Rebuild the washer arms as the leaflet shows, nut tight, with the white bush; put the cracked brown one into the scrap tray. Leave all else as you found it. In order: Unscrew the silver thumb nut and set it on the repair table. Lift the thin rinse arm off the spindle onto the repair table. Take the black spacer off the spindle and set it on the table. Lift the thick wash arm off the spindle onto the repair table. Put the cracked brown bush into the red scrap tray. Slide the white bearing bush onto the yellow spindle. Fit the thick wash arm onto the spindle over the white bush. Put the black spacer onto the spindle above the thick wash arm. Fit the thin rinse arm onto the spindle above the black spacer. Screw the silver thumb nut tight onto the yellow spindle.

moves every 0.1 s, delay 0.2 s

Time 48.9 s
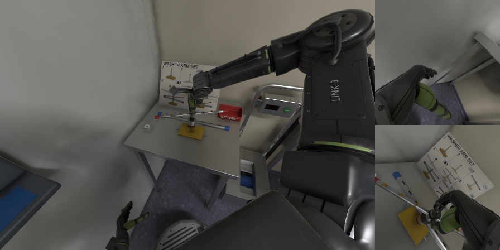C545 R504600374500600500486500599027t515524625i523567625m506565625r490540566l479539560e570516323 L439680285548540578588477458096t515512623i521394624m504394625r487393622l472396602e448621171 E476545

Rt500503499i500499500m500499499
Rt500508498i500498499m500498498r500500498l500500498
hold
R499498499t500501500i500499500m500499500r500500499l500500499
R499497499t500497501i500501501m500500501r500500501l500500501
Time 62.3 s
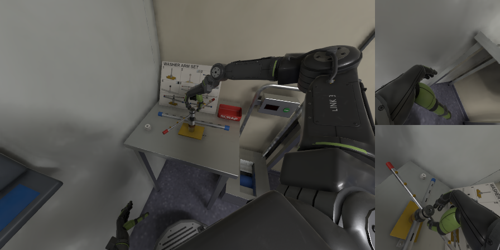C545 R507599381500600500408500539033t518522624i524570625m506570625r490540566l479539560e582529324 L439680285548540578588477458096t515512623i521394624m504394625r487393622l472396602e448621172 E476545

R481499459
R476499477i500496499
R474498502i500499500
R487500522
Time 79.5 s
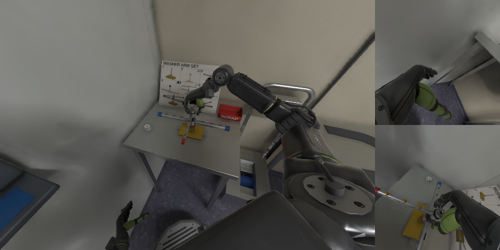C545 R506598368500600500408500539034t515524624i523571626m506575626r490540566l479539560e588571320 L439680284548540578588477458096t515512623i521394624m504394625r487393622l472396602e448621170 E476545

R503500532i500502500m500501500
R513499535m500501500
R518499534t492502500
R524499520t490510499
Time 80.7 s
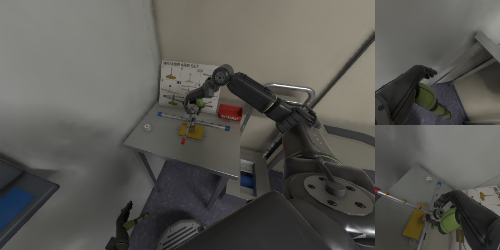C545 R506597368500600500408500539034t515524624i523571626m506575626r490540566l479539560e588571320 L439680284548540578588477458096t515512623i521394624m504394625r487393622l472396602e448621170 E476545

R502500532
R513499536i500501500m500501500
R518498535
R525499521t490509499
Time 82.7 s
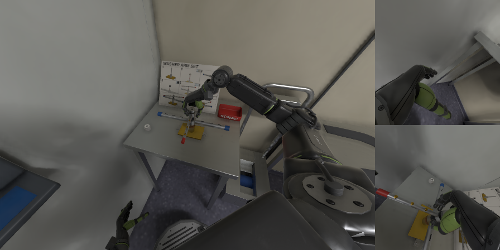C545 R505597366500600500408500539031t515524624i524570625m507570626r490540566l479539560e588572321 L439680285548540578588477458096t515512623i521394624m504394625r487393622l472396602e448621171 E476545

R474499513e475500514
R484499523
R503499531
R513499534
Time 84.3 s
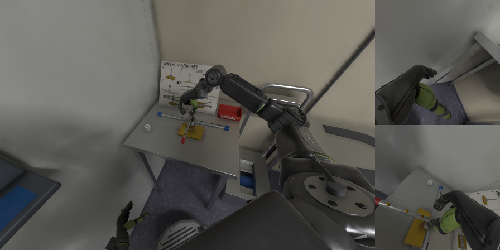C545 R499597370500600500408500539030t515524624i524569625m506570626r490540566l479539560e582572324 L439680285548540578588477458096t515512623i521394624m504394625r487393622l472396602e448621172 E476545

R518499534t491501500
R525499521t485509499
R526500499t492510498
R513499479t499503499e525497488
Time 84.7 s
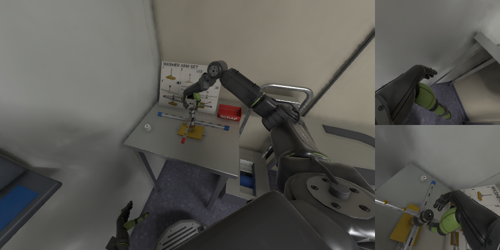C545 R505597383500600499408500539035t517520625i524570625m507570625r490540566l479539560e578572327 L439680285548539578588477458096t515512623i521394624m504394625r487393622l472396602e448621172 E476545

R496498466t501500500
R486498461
R482499461i501491499
R477500478i500493499
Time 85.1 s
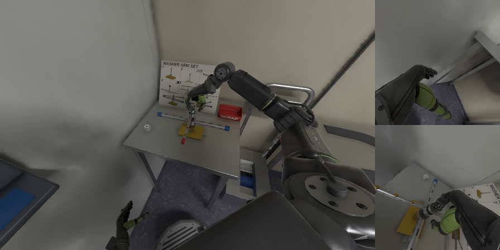C545 R508597374500600501408499540036t514525624i524578626m506572625r490540566l479539560e586570322 L439680284548540578588477458096t515512623i521394624m504394625r487393622l472396602e448621170 E476545

R474499502i500498500m500495499
R485500522m500499500
R503499532i500501500
R513498536
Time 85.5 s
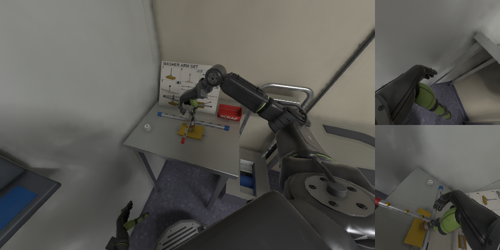C545 R499597370500600500408500539030t515524624i524569625m506570625r490540566l479539560e582572324 L439680285548540578588477458096t515512623i521394624m504394625r487393622l472396602e448621172 E476545

R518498535
R524499521t488510499
R526501498t494508499
R514499478t499502500
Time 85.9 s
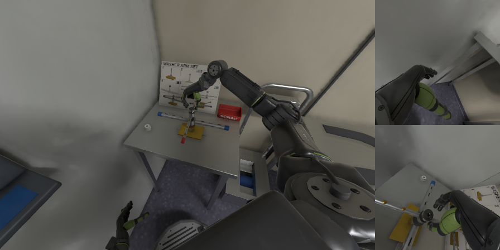C545 R505596383500600499408500539034t517520625i524570625m506570625r490540566l479539560e578571327 L439680285548540578588477458096t515512623i521394624m504394625r487393622l472396602e448621172 E476545

R496497466
R485498461
R481500460i501491499
R477500478i500493499
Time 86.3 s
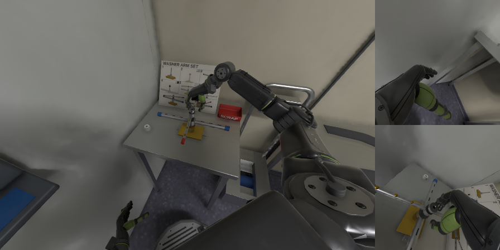C545 R508596374500600500408499540036t515524624i524578626m506572625r490540566l479539560e585571321 L438680284548540578588477458096t515512623i521394624m504394625r487393622l472396602e448621170 E476545

R475499503i500498500m500496499
R485499522i500500501m500499500e479498512
R502499532i500501500
R513499536
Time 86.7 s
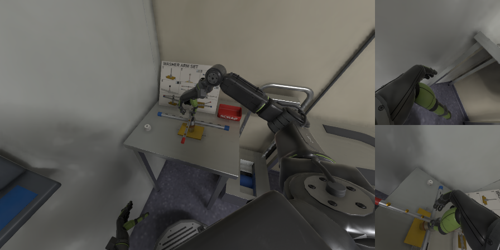C545 R499597370500600500408500539030t515524624i524569625m506570625r490540566l479539560e582573324 L439680285548540578588477458096t515512623i521394624m504394625r487393622l472396602e448621172 E476545

R518499534
R524499520t490511499
R525501497t496503499i500496500m500495500
R514499478t499498500
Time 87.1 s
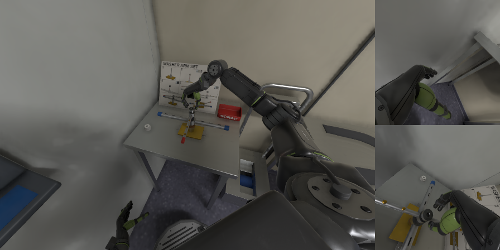C545 R505596383500600499408500539033t516521625i524569625m506569625r490540566l479539560e578571327 L439680285548540578588477458096t515512623i521394624m504394625r487393622l472396602e448621172 E476545

R496497469m500495500
R485497478i500495500m500495500
R484498490i500495499m500495500
R491498497t501504500i499496499m500497499
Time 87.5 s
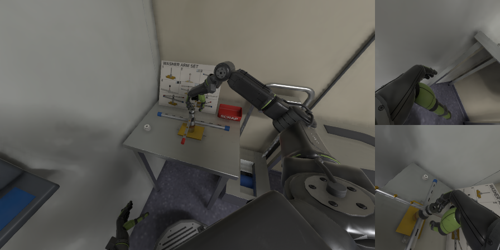C545 R508596375500600500408499539034t515521624i524576627m506566626r490540566l479539560e585571322 L439680284548540578588477458096t515512623i521394624m504394625r487393622l472396602e448621170 E476545

Rt501510499i499499499m500495498r500500498l500501498
Rt501516496i499495498m500493496r500500497l501500497
Rt501516496i499493498m500491496r500500497l501501497
Rt500508498i500497499m500493497r500500497l501501497
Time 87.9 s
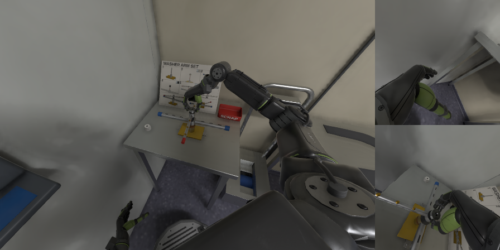C545 R505596375500600500408500539025t515526624i524568625m506565626r490540565l478539559e583571324 L439680285548540578588477458096t515512623i521394624m504394625r487393622l472396602e448621171 E476545

R499497499t500509498i500496499m499491497r500500497
R499495499i500496500r500500497l500500498
Rr500500497l500500498
R500496499
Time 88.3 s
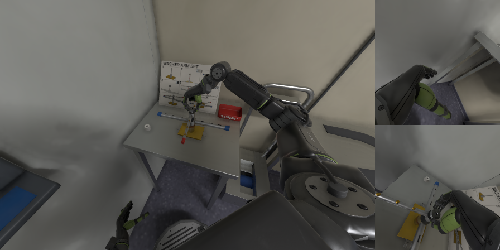C545 R505596375500600500408500539023t516527624i524566624m506565625r490540561l479540555e583571324 L439680285548540578588477458096t515512623i521394624m504394625r487393622l472396602e448621171 E476545

R500493499i499497499r500501497l500501498
R500489498
R503488491
R508493481500502500500r500501498l500501498
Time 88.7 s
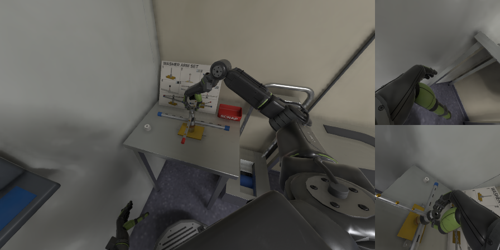C545 R505594375500600500408500539023t516527624i523566625m506564626r490540558l479541553e583570324 L439680285548540578588477458096t515512623i521394624m504394625r487393622l472396602e448621171 E476545

R514506469500504500500
R518518461500505500500
R520527458500506500500t499511497r499502499
R519532458500508500500t499512497i500496499m500492497e538491468
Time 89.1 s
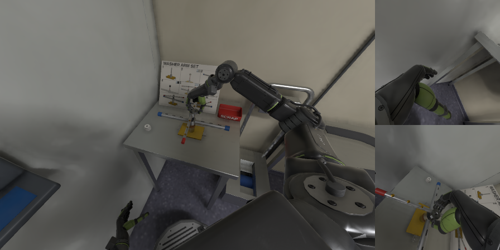C545 R509594366500600500409500542023t516527624i523566625m506564625r490541556l478542551e589570320 L439680285548540578588477458096t515512623i521394624m504394625r487393622l472396602e448621171 E476545

R518536460500508500500t500514497i499495499m500491497e533487469
R517537463500508500500t500515496i499494499e528486471
R516540466499507500500e522487475
R514542469499507500500t500512497i499496499e516490480
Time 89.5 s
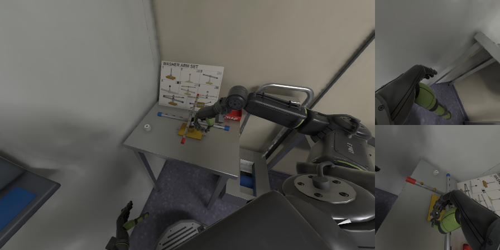C545 R517609349500600501415500552022t515528624i523566625m506564626r490543556l478542551e605567307 L438680285548540578588477458096t515512623i521394624m504394625r487393622l472396602e448621171 E476545

R511542475500506500500t500510497m500492497e508496487
R507539483500504499500t499509498i500497499e503503494
R503531491e500506499
R500521497500501500500t500508498i500498499m500495498
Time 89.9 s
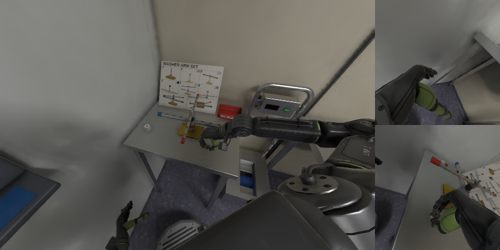C545 R523627337500600500420500560022t515527624i523566625m506564626r490543556l478542551e613563299 L438680285548540578588477458096t515512623i521394624m504394625r487393622l472396602e447621171 E476545

R499510500t500503500i499499500m500498500
R499504500t500499500i499501500m500501500
Rt500497500i500503500m500503500
Rt500495499i500506500m500505499
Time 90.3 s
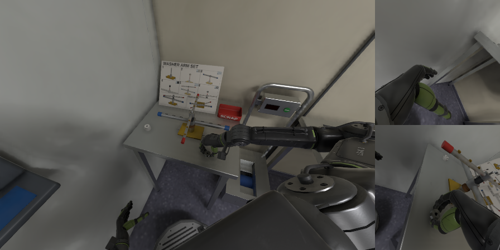C545 R524635335500600500421500561024t515526624i523566625m506564626r490543556l478542551e612565298 L438680285548540578588477458096t515512623i521394624m504394625r487393622l472396602e448621171 E476545

Rt500492499i500509500m500512499r500498504l500498504
Rt500495500i500506500m500509499r500499504l500499503
Rm501505500r500498507l501498506
Rl501500503
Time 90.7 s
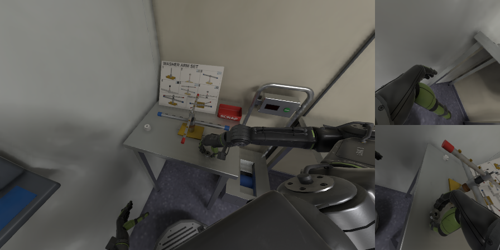C545 R524635335500600500421500561038t515520624i523573625m506572625r490542558l478541553e612565298 L439680285548540578588477458096t515512623i521394624m504394625r487393622l472396602e448621171 E476545

R499500500t500501500r500500504l500500503
Rr500500502l500500502
R500500500r500500502
hold
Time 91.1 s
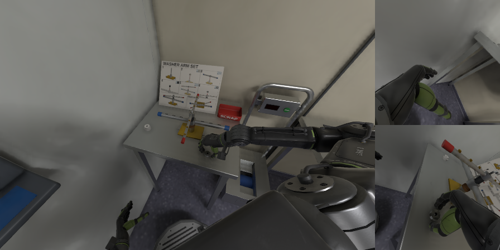C545 R524635335500600500421500561041t515519624i523574625m507575625r490541563l478540557e612565298 L439680285548540578588477458096t515512623i521394624m504394625r487393622l472396602e448621171 E476545

Rr500500502l501500501
R499499500
R499491500t500498500i501502500m500502500
R498478501500499500500l500499501
R496464504500497500500
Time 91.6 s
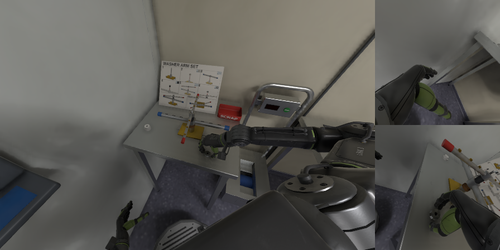C545 R524635335500600500421500561041t515519624i523574625m507575625r490541566l479540559e612565298 L438680285548540578588477458096t515512623i521394624m504394625r487393622l472396602e448621171 E476545

R494454510500496500500
R490451517500494500500
R487452524500493500500
R484455530500492500500
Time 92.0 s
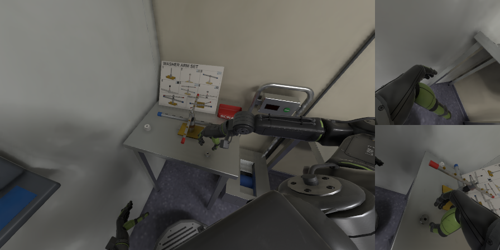C545 R523619339500600500418500557044t515517624i524576625m507577625r490541566l478539560e613561298 L438680285548540578588477458096t515512623i521394624m504394625r487393622l472396602e448621171 E476545

R482459534499492500500
R479463537499491500500
R478466539500491500500
R478471541501493500500
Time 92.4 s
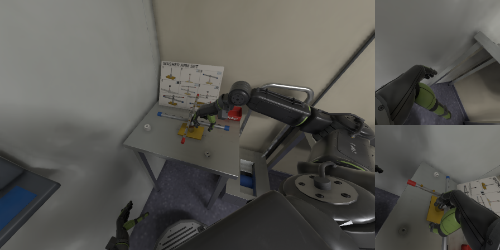C545 R516600352500600499412500547044t515517624i524576625m507577625r490541566l478539560e606565307 L438680285548540578588477458096t515512623i521394624m504394625r487393622l472396602e448621171 E476545

R478478542501494499500
R480488535501495499500
R486500525501497500500
R493506514501498500500
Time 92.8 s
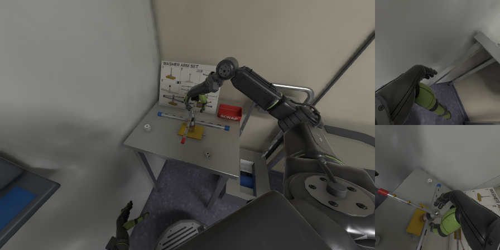C545 R507590369500600500407500537044t515517624i524576625m507577625r490541566l478539560e588569321 L439680285548540578588477458096t515512623i521394624m504394625r487393622l472396602e448621171 E476545

hold
hold
hold
R499499499
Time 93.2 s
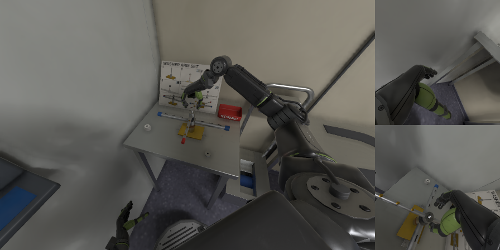C545 R505591375500600500406500535044t515517624i524576625m507577625r490541566l478539560e581570325 L439680285548540578588477458096t515512623i521394624m504394625r487393622l472396602e448621171 E476545

R499500499
R499507499500501500500
R499514499
R500518499
R500518499t500505500i500496500m500495500e505504496
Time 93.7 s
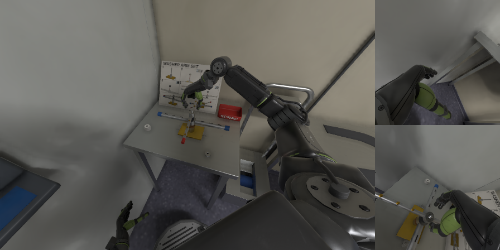C545 R505592375500600500406500535044t515517624i524576625m507577625r490541566l478539560e582570325 L439680285548540578588477458096t515512623i521394624m504394625r487393622l472396602e448621171 E476545

R499516498
R499513499500500501500i500496500m500495500
R500508499t500504500i500496500m500495500
R500502499i500496500m500495500
